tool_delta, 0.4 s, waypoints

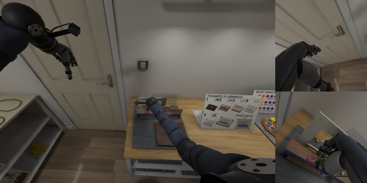R 82 686 551, 0 100 0, 3 0 100, 13, tips 15 33 125, 21 61 125, 4 60 125, -12 61 122, -28 63 109. L -295 235 412, 0 100 0, 28 0 -96, 96, tips 15 12 123, 21 -106 124, 4 -106 125, -13 -107 122, -28 -104 102. Base. Camera 815, 0 66 75, 100 0 0

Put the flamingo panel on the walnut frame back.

R500500500500500500488t500508500i500492500m500491500r500491500l500492500 L500500500 B500500500
